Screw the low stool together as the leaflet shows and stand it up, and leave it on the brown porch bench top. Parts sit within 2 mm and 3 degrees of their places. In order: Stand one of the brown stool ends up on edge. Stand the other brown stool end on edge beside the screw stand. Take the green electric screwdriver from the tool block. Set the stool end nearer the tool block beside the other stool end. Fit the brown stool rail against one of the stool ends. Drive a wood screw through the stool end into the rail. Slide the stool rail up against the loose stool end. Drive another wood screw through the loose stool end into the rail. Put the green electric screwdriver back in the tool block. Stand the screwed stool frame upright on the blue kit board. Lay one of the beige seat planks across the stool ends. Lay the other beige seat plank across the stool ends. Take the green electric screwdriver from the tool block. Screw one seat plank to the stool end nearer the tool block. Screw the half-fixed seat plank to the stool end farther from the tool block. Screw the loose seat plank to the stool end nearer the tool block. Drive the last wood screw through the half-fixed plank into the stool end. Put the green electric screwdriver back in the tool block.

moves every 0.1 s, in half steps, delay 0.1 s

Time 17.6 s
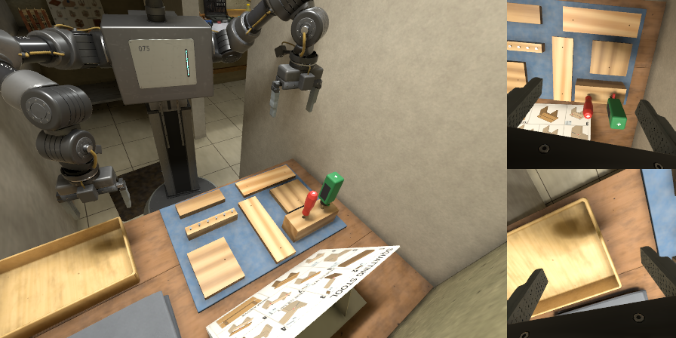C543 R415637346500600500592500538110e363550372 L539585402500600500592500538110e537513466

hold
R500494500 L500494500
R500480500e500482500 L500480500e500482500
R500462500e500464500 L500464500e500464500
R499450502e500452500 L499450502e497452501
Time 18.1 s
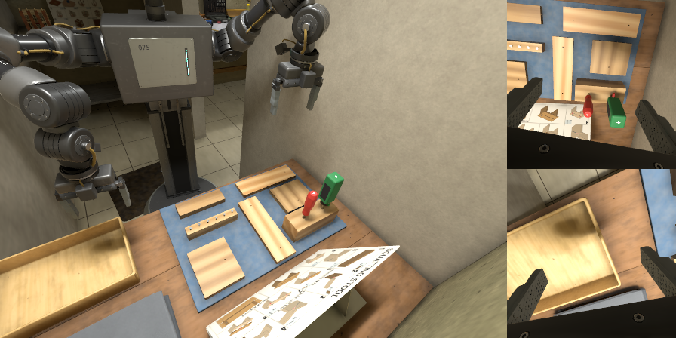C543 R415633346500600500592500538110e363546372 L539581402500600500592500538110e537509466

R499448502e499450502 L499446502e496452500
R499452502e500454500 L499450502e497454501
R500456500e500456500 L500456500e500456500
R500466500e501462498 L500466500e504460500
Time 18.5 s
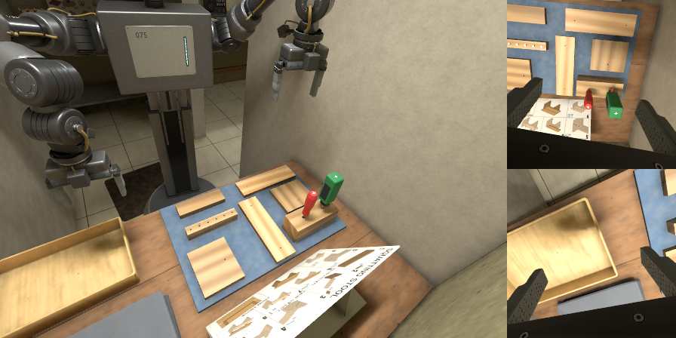C543 R415623346500600500592500538110e363536373 L539571403500600500592500538110e537499466

R500480500e501474498 L500480500e507474500
hold
hold
hold
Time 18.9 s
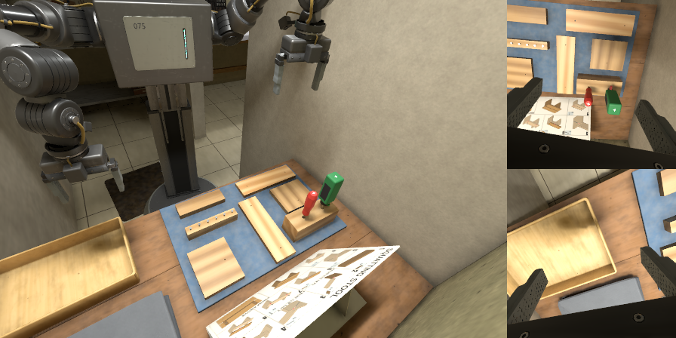C543 R415621347500600500592500538110e363533372 L539568403500600500592500538110e538496466

hold
hold
R500498500500482500460 L500500500500518500460
R500498500500462500460 L500500500500542500460
R500500500500440500460 L500500500500566500460
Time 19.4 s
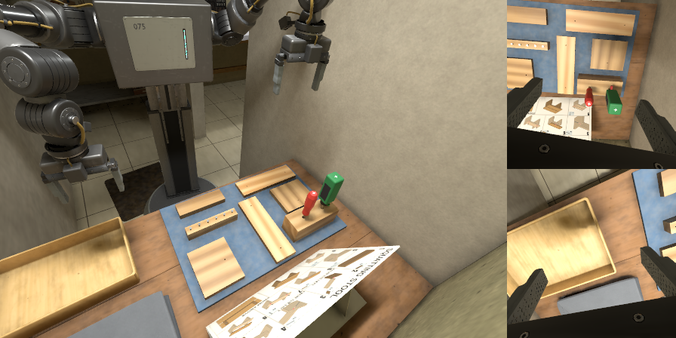C543 R415621346500600500589500546110e363532372 L539568402500600500595500531108e537496466

R500500500500424500460 L502498501500584500460
R500500500500416500460e506482506 L500498500500594500460e483480508
R500500500500414500460 L499498502500596500460
R499498502500412500460 L499500502500596500460e493492503
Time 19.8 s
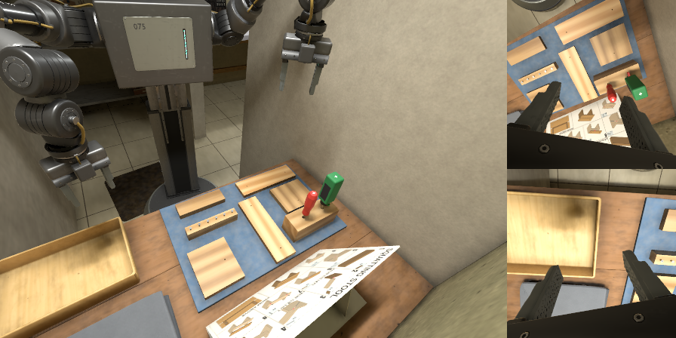C543 R415621346500600500554500584061e364530373 L539568402500600500596500472059e534493467

R499498502500412500460 L500500500500598500460
R502498501500412500460 L501500498500598500463e502502501
R503500499500416500500e502500501 L500500500500598500500e504504500
R500500500500430500500 L500500500500596500500
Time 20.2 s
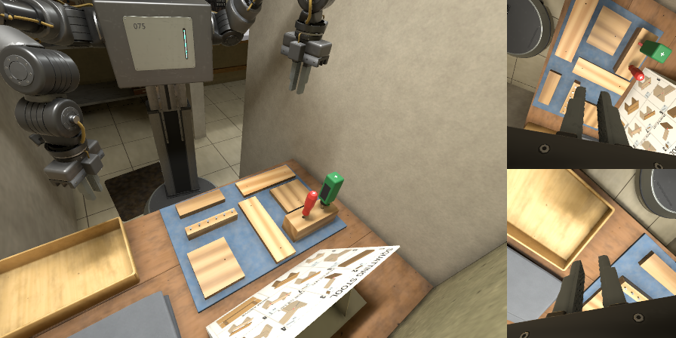C543 R415621346500600500495500600004e365527374 L539568402500600500557500418001e534493467

R500500500500446500500 L500500500500598500500e502502501
R506498506498464499500 L499498502500596500500
R515500514499476497500 L499500502500598500500e503502502
R524498522498478496500 L502498501500596500500
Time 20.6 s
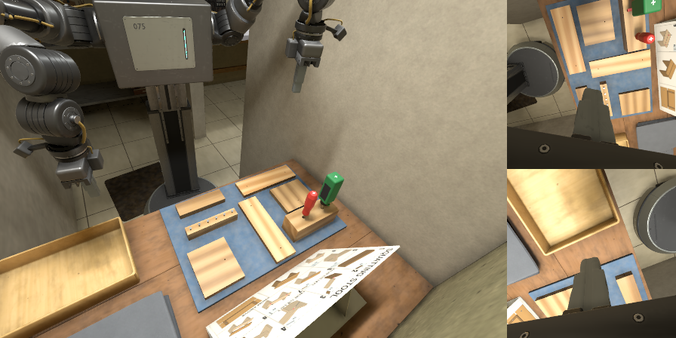C543 R416621347500600500461500592000e365527374 L539568402500600500492500400000e534493467

R531498529496472495500 L502500501500598500500e503502499
R540498534496466495500 L500498500500598500500
R542498538496464495500 L500500500500598500500e502502501
R544496539494462494500 L500500500500598500500
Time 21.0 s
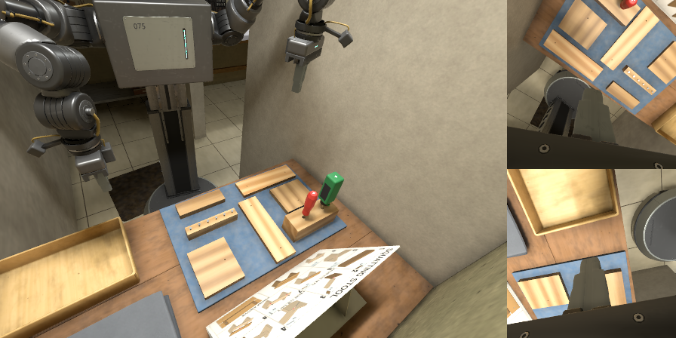C543 R423621353504600498443504582000e368526375 L539568402500600500431500428000e534492467

R542496538494462494500 L500500500500598500500e507506500
R542498538493462496500 L499498502500596500500
R542498538493462496500 L500500500500592500500e506504501
R544498539493460496500 L500500500500578500500
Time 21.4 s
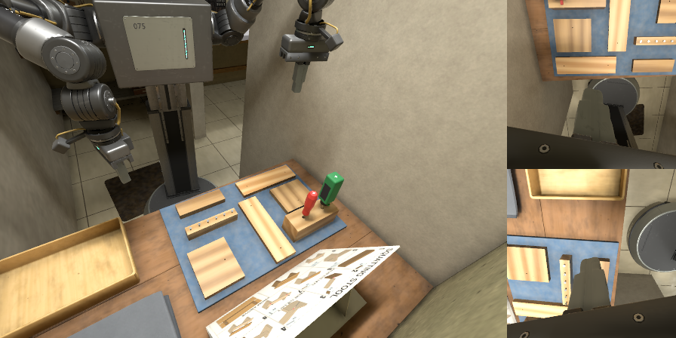C543 R432620361508600495423509564000e372524375 L539568402500600500401500487000e534493467

R542498538493462496500 L500502500499560502500
R542498538493462496500 L497506498500538500500
R542498538493462496500e530488509 L493514493500526500500e505512492
R542498538490462496500 L487528487500526500500e512524484
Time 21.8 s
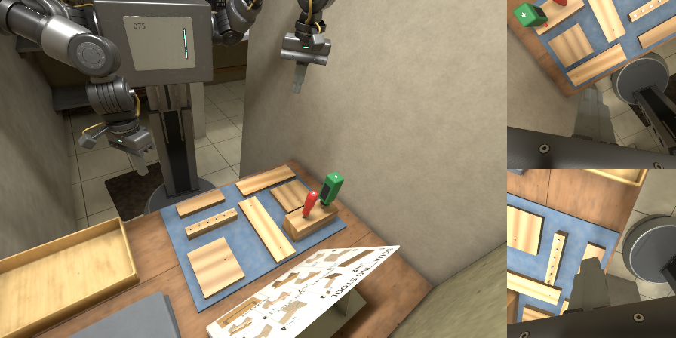C543 R440620369512599493410514540000e377522377 L538569402500600500403500525000e534493466

R542498538490462496500 L484538483499530502500
R544496539490462496500 L484544481500534500500
R544496539490462496500 L480544478500538500500e510530473
R542498538489462498500 L478546479500542500500
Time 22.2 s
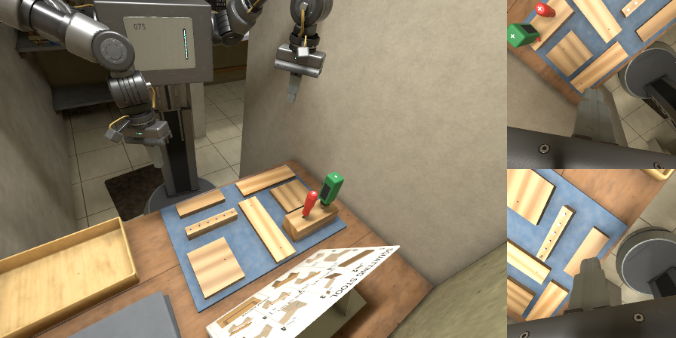C543 R449619377517598490403518513000e384521379 L535577398500600500411500546000e536498461

R543498536489464498500 L480546478499540502500e510534473
R545498537489462498500 L480548478499540502500e506534471
R544496539489462498500 L480548478499540502500e504532472
R542496538487462499500 L478546479500542500500e499530471
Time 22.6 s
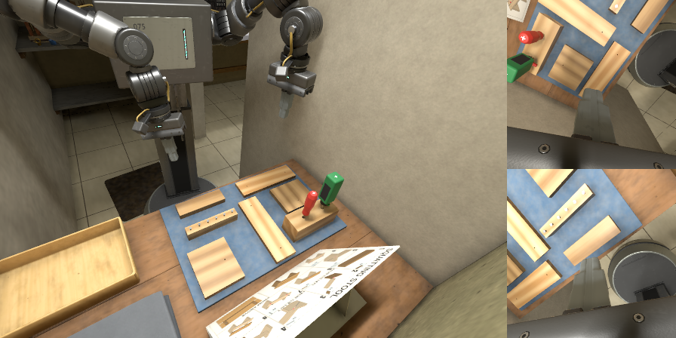C543 R458619384521597488403519486000e392519382 L531586394499600500428499569000e537505456

R541498540487464499500 L478546479500542500500e501534472
R541498540487464499500 L478546479499540502500e500532474
R542498538488464500500 L480546478499540502500e495530474
R544498539487462499500 L480546478497540501500e496534472
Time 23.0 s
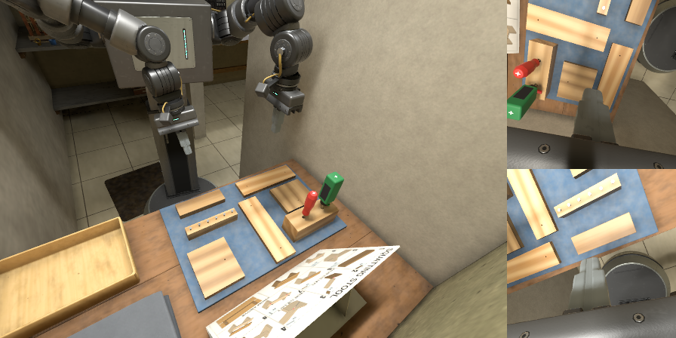C543 R466618392525596485410517459000e401518386 L527596390499600500451499587000e537512450

R542498538487464499500 L480546478498540499500e496536472
R542496538486464500500 L480548478500540500500
R543496536486464500500 L480546478499540502500e491534473
R542498538484464499500 L479544480499538502500e494538475
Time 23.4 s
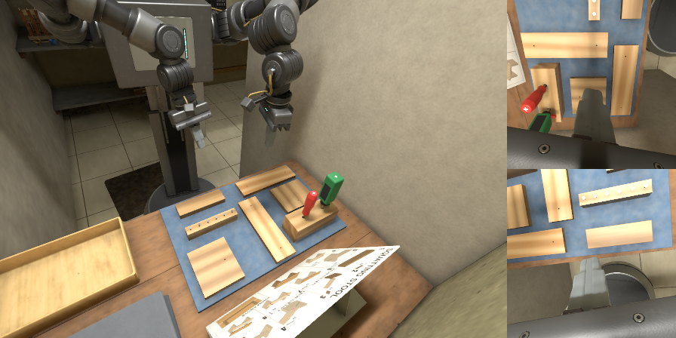C543 R475618400529594482424512436000e410517392 L523606385499600501478499598000e535519444

R542498538484464499500 L483540482497534501500
R539496536486466500500 L487530487498526499500
R535496531487472502500 L491520492500518500500
R526498526490478501500 L493510496500510500500
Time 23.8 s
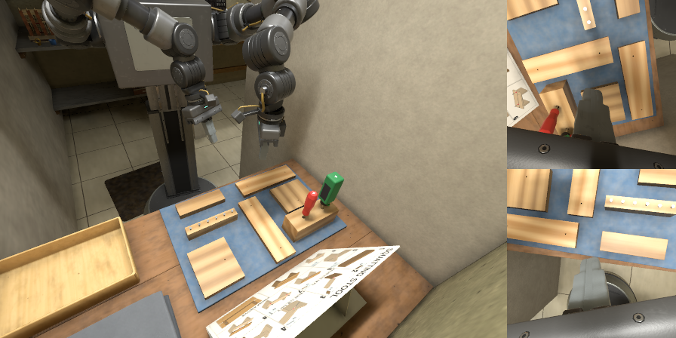C543 R484617407534592480442504419000e418516398 L520613382498600500500500600000e533523440

R517498518493484500500
R509498508496492500500
hold
hold
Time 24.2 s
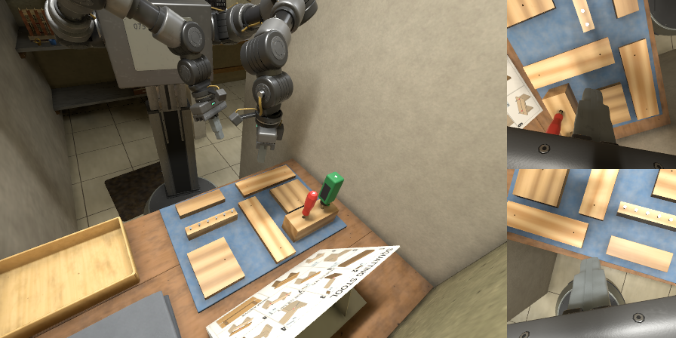C543 R487617410535591479450500413000e420516400 L519614381498600500503500600000e533524440

hold
B500500498
B500500492
B500500482
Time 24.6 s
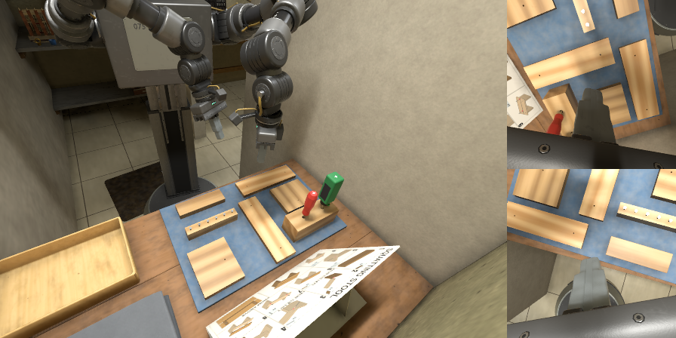C543 R486617410535591479449500414000e419516400 L518614381498600500503500600000e533524439

B500500472
L495498497 B500500463
R495500497 B500500454
B500500447
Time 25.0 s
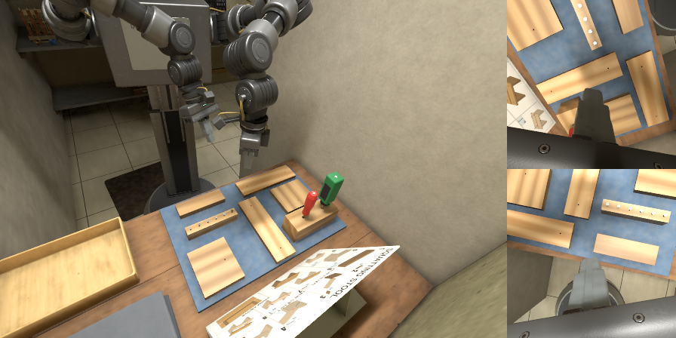C543 R476617403533591475440500420000e408516400 L505614370498600500514500599000e525524427

L498500499 B500500440
L498500499 B500500433
B500500428
B500500424
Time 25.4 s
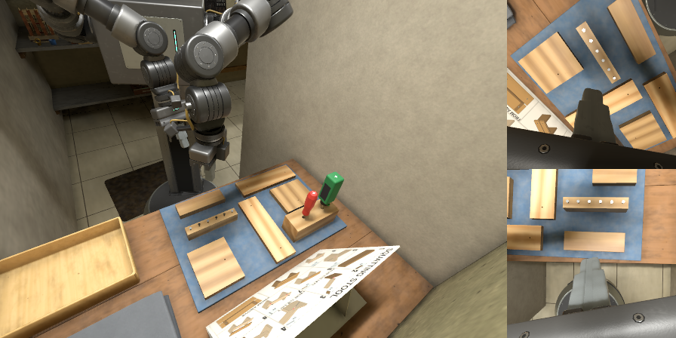C543 R455617393527591470426500433000e388516404 L477614356498600501533500594000e507524408

B500500420
R498500502 L498498502 B500500418
B500500418
B500500419
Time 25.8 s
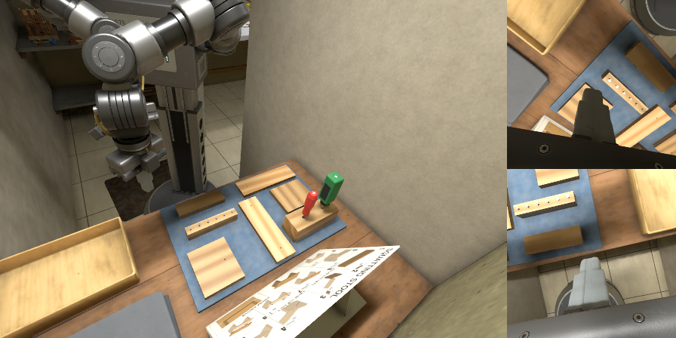C543 R427617388519591464412500453000e365516414 L439614346498600501555500584000e481524389

B500500420
B500500421
B500500424
B500500431
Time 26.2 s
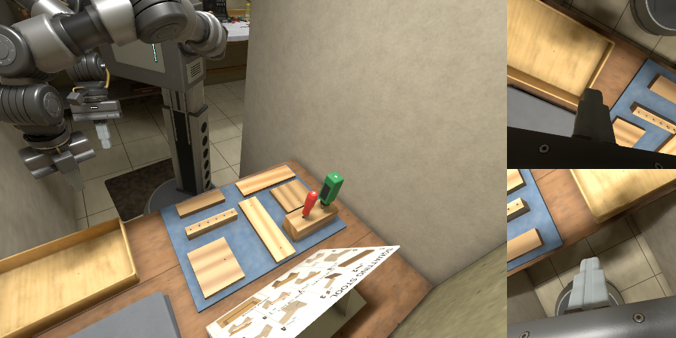C543 R399617389510591460403500475000e345516429 L401614346499600501573500569000e452524377

B500500436
B500500443
B500500450
L504500499 B500500458
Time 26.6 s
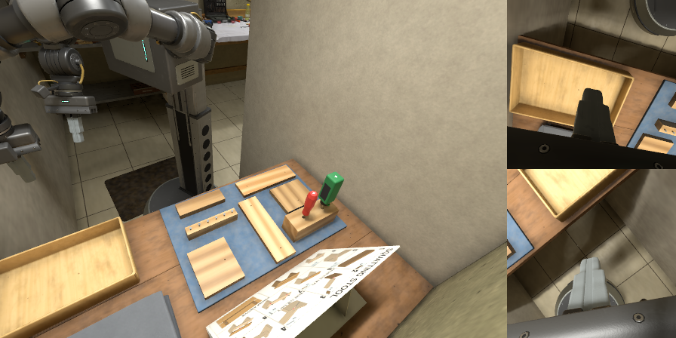C543 R379617394503591459400500492000e333516443 L374614351499600501583500555000e430524373

B499500465
R502500499 B499500474
L503500501 B499500483
R504498500 L504498500 B500500494
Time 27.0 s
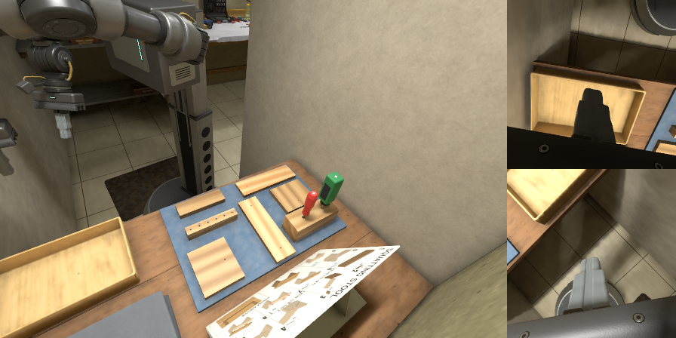C543 R370617397500591459400500500000e328516450 L362614355499600501588500548000e419524373

L504500500 B504500506
B511500518
B519500530
R499504494 L499504494 B527501541
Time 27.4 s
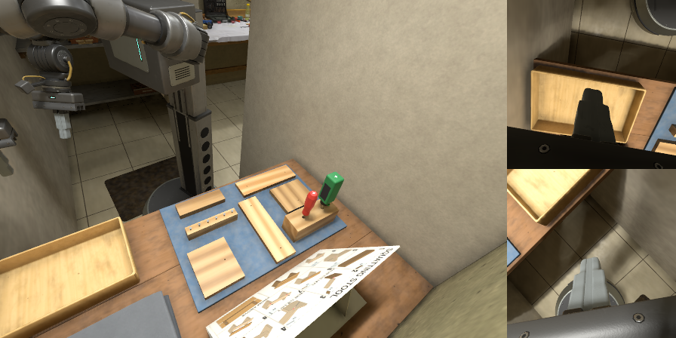C543 R373617393501591459400500496000e328516443 L366613350499600501586500552000e423524369

B535501552
R502502495 L502502495 B541502559
Re505494502 B545502565
L504500499 B549503572
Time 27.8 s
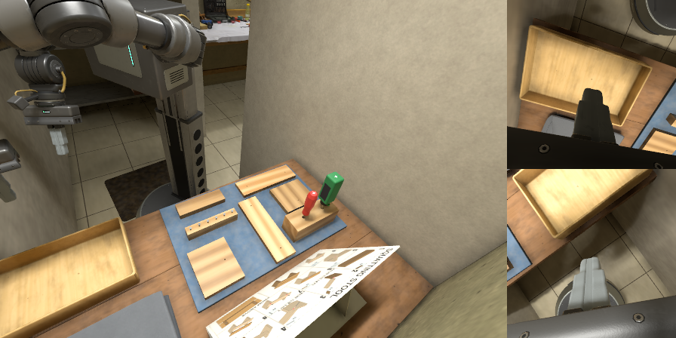C543 R384617372509591460402500479000e332515415 L384614329499600501576500565000e437524358

L504500499 B551504576
B553504578
R504500499 B555504577
B554504577
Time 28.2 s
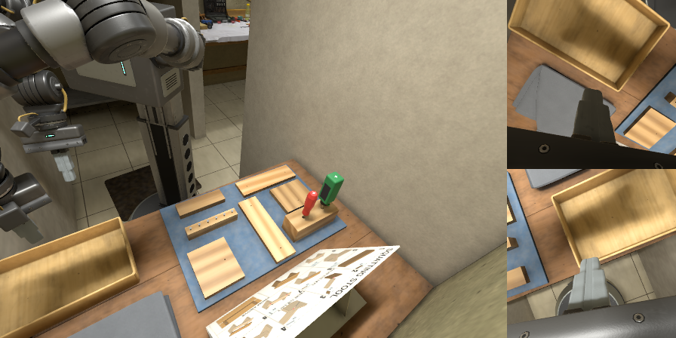C543 R404617348517591463410500457000e344515378 L415614306499600501558500581000e459524347

B552504577
B550504572
B547503566
B542503560
